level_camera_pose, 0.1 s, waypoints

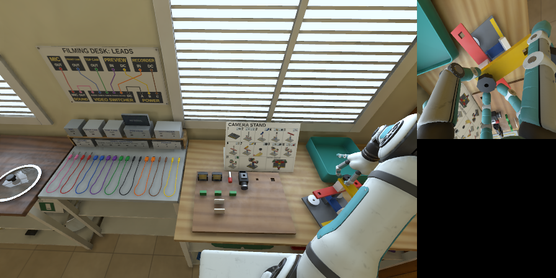R 621 699 449, 0 100 0, -97 0 -24, 44, tips 0 -30 147, 107 -35 135, 17 24 146, -17 24 146, -112 -36 130. Base. Camera 1720, 0 71 70, 100 0 0
R655675362500600500403500476044t500500500i500500500m500500500r500500500l500500500 B500500500

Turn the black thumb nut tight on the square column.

R655675362500600500417500444044i503499497l499500498 B501500500
